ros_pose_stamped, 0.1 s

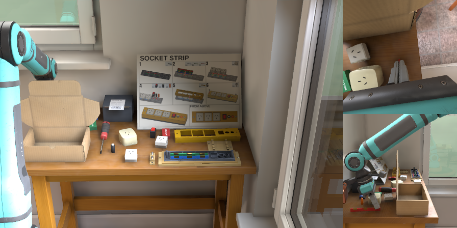R 494 405 25, -24 -24 -94, -72 69 0, 2. Base. Camera -410 -989 918, 68 57 -47, 64 -77 0
pose: {position: {x: 0.4941, y: 0.4048, z: 0.0255}, orientation: {x: 0.385, y: -0.907, z: 0.065, w: 0.158}}
gripper: {position: 0.0016}
base: {forward: 0.0000, left: 0.0000, turn_left: 0.000}

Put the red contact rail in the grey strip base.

pose: {position: {x: 0.4940, y: 0.4049, z: 0.0282}, orientation: {x: 0.385, y: -0.907, z: 0.065, w: 0.158}}
gripper: {position: 0.0003}
base: {forward: 0.0000, left: 0.0001, turn_left: 0.000}
